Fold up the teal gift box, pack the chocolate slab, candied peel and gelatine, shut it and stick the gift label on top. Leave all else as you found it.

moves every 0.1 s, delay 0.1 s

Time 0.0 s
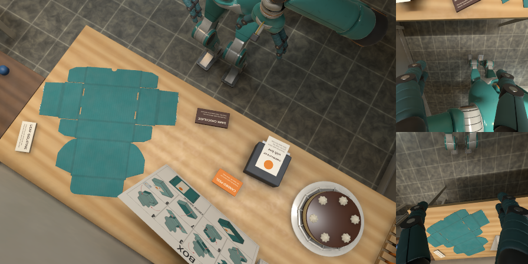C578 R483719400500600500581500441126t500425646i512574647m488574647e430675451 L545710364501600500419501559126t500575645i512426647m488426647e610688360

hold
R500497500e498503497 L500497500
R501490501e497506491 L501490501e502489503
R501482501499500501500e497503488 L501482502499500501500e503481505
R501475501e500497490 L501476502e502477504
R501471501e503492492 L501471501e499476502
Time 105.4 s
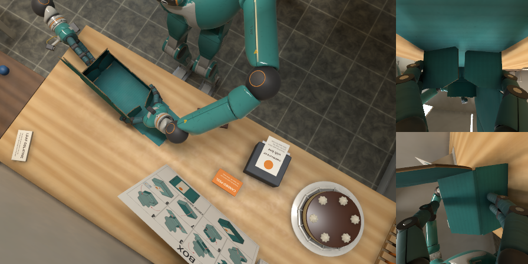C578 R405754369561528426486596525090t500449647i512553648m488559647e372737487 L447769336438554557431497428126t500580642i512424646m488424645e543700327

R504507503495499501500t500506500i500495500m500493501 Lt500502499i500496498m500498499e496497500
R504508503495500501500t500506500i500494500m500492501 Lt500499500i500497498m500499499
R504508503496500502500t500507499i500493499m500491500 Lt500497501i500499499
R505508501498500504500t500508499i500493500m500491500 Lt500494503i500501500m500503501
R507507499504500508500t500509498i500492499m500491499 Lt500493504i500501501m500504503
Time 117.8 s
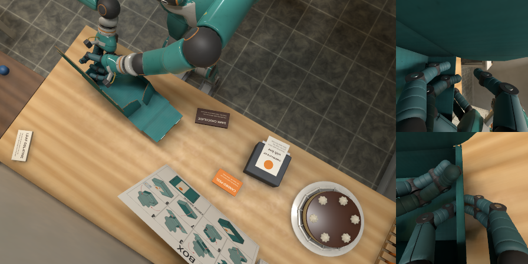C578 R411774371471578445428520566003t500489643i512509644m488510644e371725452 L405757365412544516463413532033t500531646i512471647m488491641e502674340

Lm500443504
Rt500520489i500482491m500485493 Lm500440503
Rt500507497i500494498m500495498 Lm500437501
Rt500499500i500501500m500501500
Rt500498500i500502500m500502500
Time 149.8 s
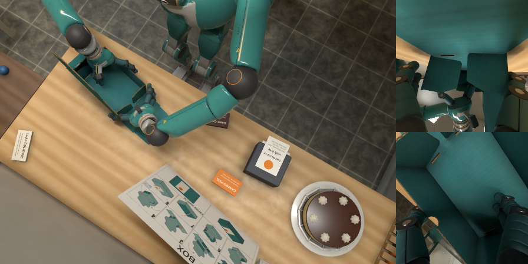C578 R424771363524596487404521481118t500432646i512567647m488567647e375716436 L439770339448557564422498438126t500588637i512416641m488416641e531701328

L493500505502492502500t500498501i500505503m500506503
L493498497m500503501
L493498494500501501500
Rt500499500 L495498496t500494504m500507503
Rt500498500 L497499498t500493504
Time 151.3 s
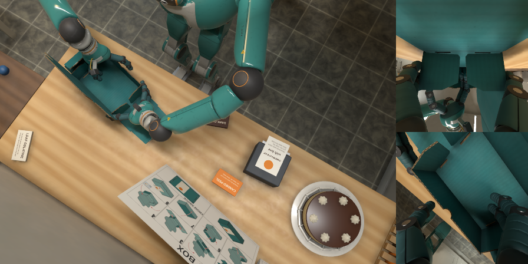C578 R423758364526596486404524486096t500443646i512557647m488555647e373709437 L436769339441555560427497431126t500584640i512421643m488418642e532702328

R496482504498514500500t500504500i500488500m500488500 Lt500492504i500506503m500508504
R496490504497517501500t500506500i500488500m500489500 Lt500491504i500507503m500508504
R496494504496518501500t500507500i500495500m500496500 Lt500492504i500507503
R496495504496518501500t500509500i500495500m500495500 Lt500491504i500508503m500508503
R496495504496519501500t500509500i500496500 Lt500490504i500509503m500508503
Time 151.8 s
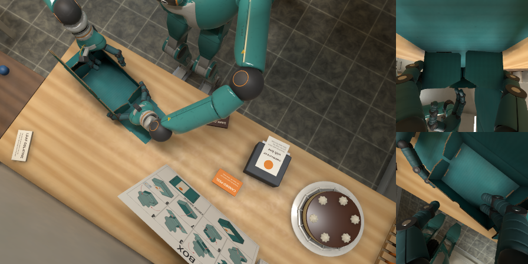C578 R421749365519595474403523512075t500451646i512543647m488542647e370705443 L436769339441555560427497431126t500580642i512424645m488423645e532702328

R496495504496519500500t500498500i500499500m500499500 Lt500488505i500512505m500509504
R496495505496519500500t500506499i500492499m500492499 Lt500485506i500515506m500511505
R496495505497518501500t500503500i500499500m500499500 Lt500489505i500513505m500509504
R495495504497518501500 Lt500492504i500511504m500506503
R495496504496519501500t500502500 Lt500494503i500509503m500505502
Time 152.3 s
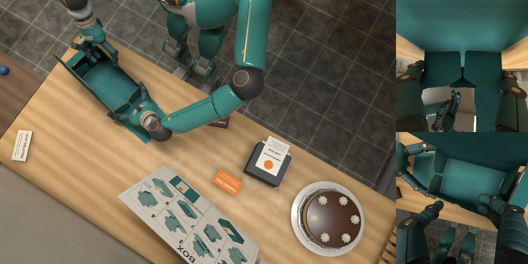C578 R419746368506593463413523543062t500458645i512537646m488537647e368703446 L437769339441555560427497431126t500579643i512425646m488424646e532702328

R495496504496519501500i500501500 Lt500495502i500507502m500503501
R494496505496517500500 Lt500495502i500506502
R487495508496512496500 Lt500495502i500505502m500503501
R479496512495506490500 Lt500496502i500504502
R472498516494501485500
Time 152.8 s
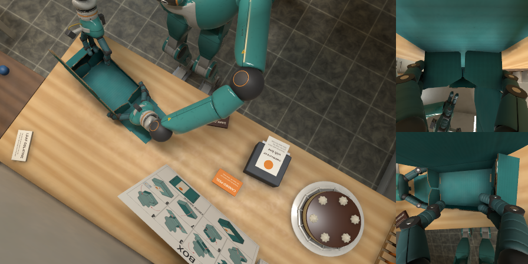C578 R414743371497589455430530564062t500459645i512539647m488539647e365703455 L437769339441554560427497431126t500580643i512425646m488424645e532702328

R469500518493498483500 Li500504501
R467500518493497482500 Lm500503501
R468501517493496482500 Lt500496502i500503501
R471507515492496483500
R475514512491496483500
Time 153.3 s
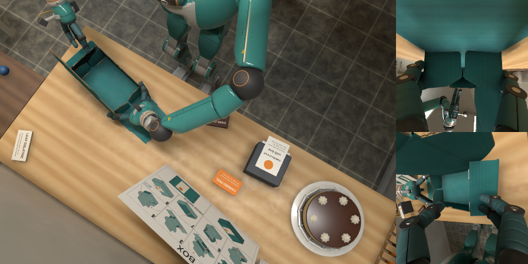C578 R398743381526579444441559555062t500460645i512539647m488539647e363705487 L436769339441555560427497431126t500581643i512424646m488424645e532702328

R479523507491496483500
R484530504490496484500
R491532501490497484500t500507499i500495499m500495499
R497529497489497485500t500503500i500498500m500498500
R504523493488498485500t500510499i500493499m500492499
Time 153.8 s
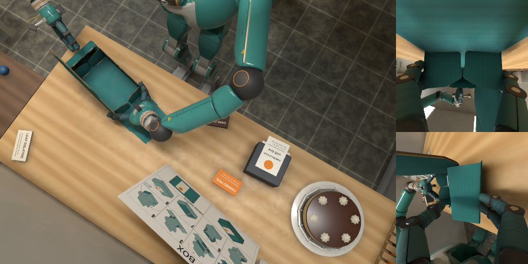C578 R390757384551556434460583539058t500462645i512537646m488537646e368722496 L436769339441555560427497431126t500580643i512424646m488424645e532702328

R508519491489499486500t500499500i500500501m500501500
R506511494493499492500m500501500
hold
Ri500501500
hold
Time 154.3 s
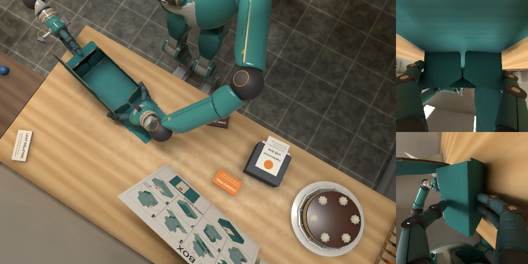C578 R392763381560538429473592527056t500463645i512536647m488536646e372734495 L436769339441555560427497431126t500580643i512424646m488424645e532702328

hold
hold
R501500500
hold
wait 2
R503499498504501505500t500503500i500498500m500498500
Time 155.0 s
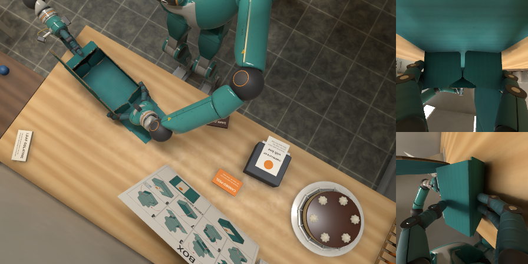C578 R393763381560538429472592527057t500463645i512536647m488537646e372734495 L436769339441555560427497431126t500580643i512424646m488424645e532702328

R505498496509501510500t500510499i500492499m500492499
R506497495510501512500t500517497i500486498m500486498
R506499495510502512500t500510499i500492499m500491499
R508500493509503512500i500494500m500494500
R510501491508503511500i500499500m500498500
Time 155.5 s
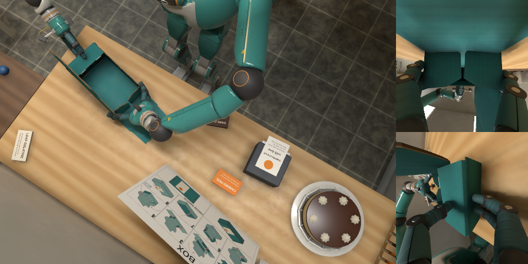C578 R395762378547561436456579543035t500475644i512526646m488527645e366721490 L436769339441555560427497431126t500580643i512424646m488424645e532702328

R512502491506504512500t500499500i500501500m500501500
R512504491505506513500
R512506491503507514500t500499500i500503500m500503500
R511506492501507513500t500497500i500504500m500503500e499498483
R508504494500505507500t500496500i500505500m500502500e500501489
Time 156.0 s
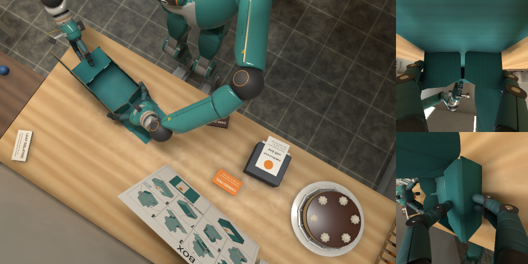C578 R400764374524574437444563554041t500473644i512529646m488533645e364715481 L437769338441555560427497431126t500581643i512424646m488423645e532702328

Rt500492500i500507500m500504500e500502495
Rt500492501i500507501m500503501
Ri500506501m500503501
R501500499499500500500t500496501i500502500
Rm500501501
